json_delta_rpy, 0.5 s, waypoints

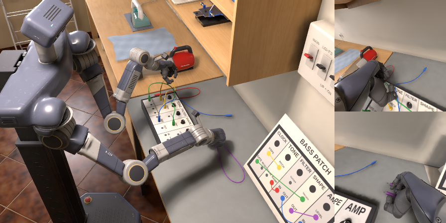R 630 85 888, -15 47 -87, 95 31 0, 9, tips 17 30 106, 18 64 108, 6 44 75, -10 40 66, -21 39 60. L 461 297 1058, 41 -18 -90, -40 -92 0, 9, tips 18 -30 106, 18 -64 107, 6 -43 74, -10 -40 66, -21 -39 59. Base. Camera 490 -1014 2053, -4 74 -67, 100 2 -3

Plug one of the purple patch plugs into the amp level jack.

{"right": {"position": {"x": 0.1, "y": -0.9, "z": 0.3}, "rotation": {"roll": 0.0, "pitch": 0.0, "yaw": -0.1}, "thumb": {"thumb_x": 0.1, "thumb_y": -0.1, "thumb_z": 0.0}, "index": {"index_x": -0.1, "index_y": -0.1, "index_z": -0.1}, "middle": {"middle_x": -0.1, "middle_y": 0.0, "middle_z": -0.1}, "ring": {"ring_x": 0.0, "ring_y": 0.0, "ring_z": 0.1}, "little": {"little_x": 0.2, "little_y": 0.0, "little_z": 0.0}}, "left": {"position": {"x": 42.6, "y": 69.3, "z": 13.9}, "rotation": {"roll": -10.9, "pitch": -23.1, "yaw": 21.1}, "grip": 0.10, "thumb": {"thumb_x": 0.1, "thumb_y": -0.3, "thumb_z": -0.3}, "index": {"index_x": -0.3, "index_y": 0.3, "index_z": -0.2}, "middle": {"middle_x": -0.1, "middle_y": -0.1, "middle_z": 0.2}, "ring": {"ring_x": 0.0, "ring_y": 0.3, "ring_z": -0.5}, "little": {"little_x": 0.2, "little_y": 0.1, "little_z": 0.0}}, "base": {"forward": 0.1, "left": 0.0, "turn_left": 0.0}}
